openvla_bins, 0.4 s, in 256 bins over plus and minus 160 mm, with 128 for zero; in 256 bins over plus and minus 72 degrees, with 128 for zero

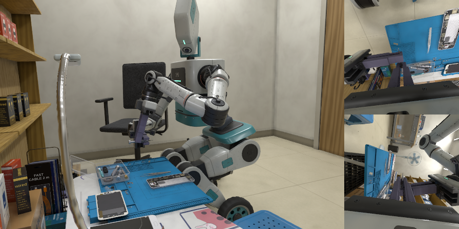R -110 110 1079, 33 14 -93, 0 -99 -15, 9. L -141 102 1064, -26 96 5, 33 14 -93, 9. Camera 373, -3 -99 -16

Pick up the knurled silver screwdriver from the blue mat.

128 128 128 128 128 128 0 128 128 128 128 128 128 60
